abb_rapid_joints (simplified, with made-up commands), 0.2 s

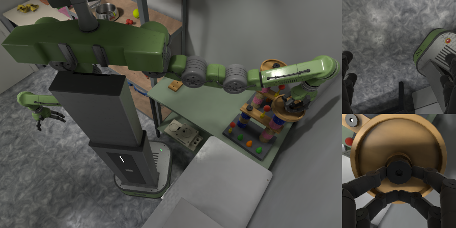R joints 92 73 -2 45 113 156 113, 53 -820 1140, 0 0 -100, -4 -100 0, 27, tips 18 -21 146, 18 23 146, -18 3 140, -18 -6 140. L joints 102 -19 31 94 130 135 148, 10 508 842, 0 0 -100, 51 -86 0, 126, tips 18 74 147, 18 -74 147, -18 -74 147, -18 74 147. Torso joints 773. Base. Camera -546 -357 1942, 53 9 -84, 12 -99 -3
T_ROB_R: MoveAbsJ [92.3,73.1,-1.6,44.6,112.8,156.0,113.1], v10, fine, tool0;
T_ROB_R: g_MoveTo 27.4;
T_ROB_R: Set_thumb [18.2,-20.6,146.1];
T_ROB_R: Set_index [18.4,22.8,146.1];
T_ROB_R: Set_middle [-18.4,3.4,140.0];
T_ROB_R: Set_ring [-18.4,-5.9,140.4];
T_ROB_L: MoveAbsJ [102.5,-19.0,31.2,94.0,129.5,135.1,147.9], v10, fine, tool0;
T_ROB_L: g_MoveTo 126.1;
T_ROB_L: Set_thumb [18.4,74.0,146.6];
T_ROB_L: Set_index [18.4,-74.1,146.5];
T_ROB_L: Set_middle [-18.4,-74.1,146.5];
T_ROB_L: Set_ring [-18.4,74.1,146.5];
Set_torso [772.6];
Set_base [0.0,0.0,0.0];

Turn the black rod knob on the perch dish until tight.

T_ROB_R: MoveAbsJ [91.9,73.3,-2.5,45.2,112.9,155.9,118.5], v20, fine, tool0;
T_ROB_R: g_MoveTo 12.0;
T_ROB_R: Set_thumb [18.8,16.8,124.2];
T_ROB_R: Set_index [17.4,-27.5,113.1];
T_ROB_R: Set_middle [-18.4,-25.6,118.0];
T_ROB_R: Set_ring [-18.4,24.6,118.9];
T_ROB_L: MoveAbsJ [102.4,-19.2,31.2,94.2,129.5,135.1,147.9], v10, fine, tool0;
Set_base [-0.1,0.0,0.0];
